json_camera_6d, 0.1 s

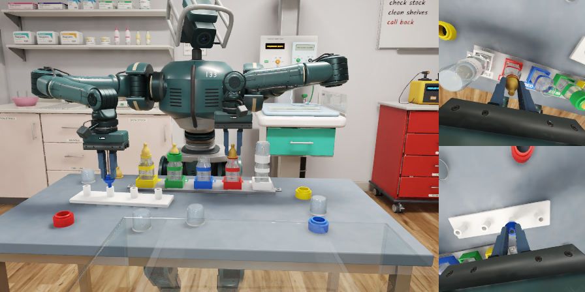R -309 78 890, 0 98 22, -100 -2 6, 16. L 41 16 972, 0 97 23, -100 0 -2, 25. Base. Camera 354, 1 -98 -22
{"right": {"position": [-0.309, 0.078, 0.890], "rotation": [-0.059, 0.217, -0.974, -0.998, -0.016, 0.057], "gripper": 0.016}, "left": {"position": [0.041, 0.016, 0.972], "rotation": [0.020, 0.231, -0.973, -1.000, 0.003, -0.020], "gripper": 0.025}, "base": [0.000, 0.000, 0.000]}

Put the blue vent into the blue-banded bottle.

{"right": {"position": [-0.309, 0.078, 0.890], "rotation": [-0.059, 0.216, -0.975, -0.998, -0.015, 0.057], "gripper": 0.012}, "left": {"position": [0.041, 0.017, 0.972], "rotation": [0.021, 0.223, -0.975, -1.000, 0.005, -0.020], "gripper": 0.039}, "base": [0.000, 0.000, 0.000]}
